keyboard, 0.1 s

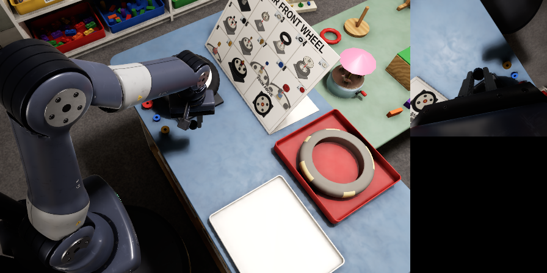R -31 750 444, 0 100 0, -99 0 -12, 24. Base. Camera 843, 0 88 47, 100 0 0

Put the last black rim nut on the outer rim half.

> a3 r6 w10 q10 x22
